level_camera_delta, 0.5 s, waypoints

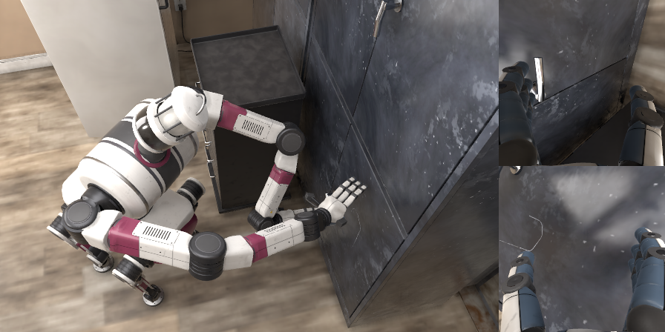R 324 1295 707, 67 45 59, 25 -89 39, 126, tips 0 -75 145, 23 74 147, 0 74 147, -23 74 147. L 209 1595 781, 74 61 28, -64 77 1, 126, tips 0 76 145, 23 -74 146, 0 -74 147, -23 -74 147. Camera 2081, 0 84 55, 100 0 0

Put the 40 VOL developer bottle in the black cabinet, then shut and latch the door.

R500500500t500500500i500499500m500500500r500500500 L515504486500501500500t500500500i500500500m500500500r500500500
